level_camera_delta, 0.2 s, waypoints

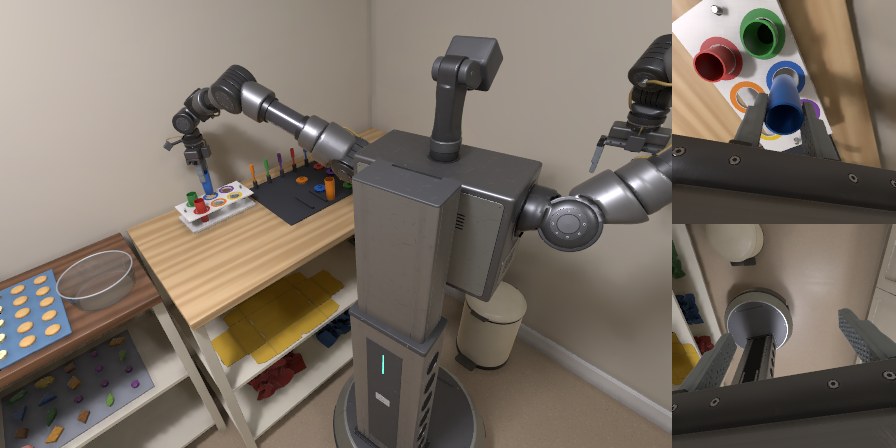R 686 482 810, 0 100 0, 78 0 -63, 110. L -521 605 1168, 0 100 0, -3 0 100, 35. Base. Camera 754, -4 59 81, 100 7 0

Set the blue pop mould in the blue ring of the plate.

R500500500 L498537502500500501495 B500500499
